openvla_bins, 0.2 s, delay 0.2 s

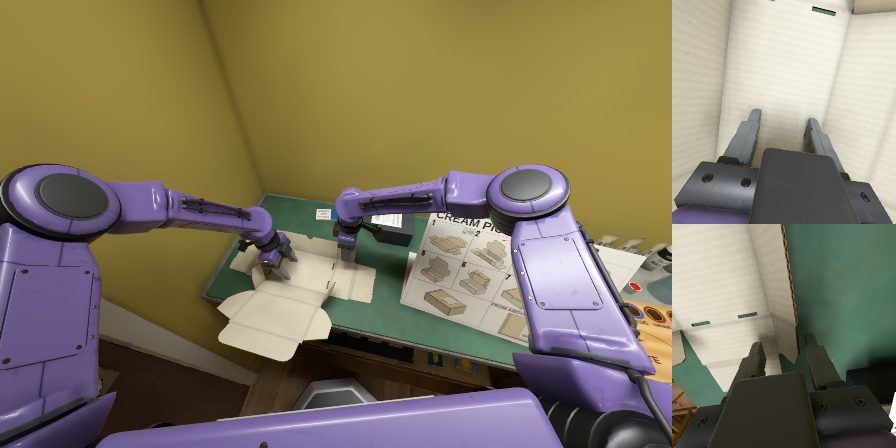R 39 85 726, 0 65 76, 25 -74 63, 50. L -150 139 721, 30 67 68, -24 74 -62, 55. Base. Head -5 50. Camera 1518, 0 -65 -76

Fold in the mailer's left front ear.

143 129 131 128 128 128 137 128 128 128 128 128 128 150 128 128 128 128 128
